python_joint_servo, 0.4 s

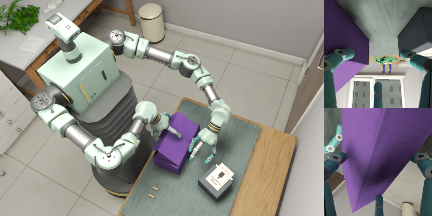R joints 85 9 -102 114 -142 83 88, 412 90 150, 23 26 -94, -97 4 -22, 127, tips 0 -72 147, 62 34 147, -60 39 147. L joints 71 27 -87 57 -70 72 15, 594 60 122, -7 -76 -64, 90 23 -38, 95, tips 0 55 147, 48 -30 146, -48 -27 147. Torso joints 437. Base. Camera 854 -365 1314, -39 39 -83, 80 59 -10
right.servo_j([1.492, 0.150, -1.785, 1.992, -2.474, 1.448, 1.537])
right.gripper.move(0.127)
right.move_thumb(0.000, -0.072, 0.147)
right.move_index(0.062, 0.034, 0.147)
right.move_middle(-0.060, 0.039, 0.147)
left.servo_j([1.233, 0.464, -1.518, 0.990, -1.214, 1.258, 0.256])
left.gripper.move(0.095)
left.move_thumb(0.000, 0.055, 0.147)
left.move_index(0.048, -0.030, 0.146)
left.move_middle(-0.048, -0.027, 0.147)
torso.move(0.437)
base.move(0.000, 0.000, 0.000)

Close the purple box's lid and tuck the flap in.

right.servo_j([1.542, 0.038, -1.780, 1.635, -2.057, 1.497, 1.081])
right.gripper.move(0.111)
right.move_thumb(0.000, -0.072, 0.146)
right.move_index(0.061, 0.034, 0.147)
right.move_middle(-0.056, 0.031, 0.149)
left.servo_j([1.239, 0.463, -1.524, 0.994, -1.218, 1.260, 0.271])
left.gripper.move(0.099)
left.move_index(0.051, -0.035, 0.145)
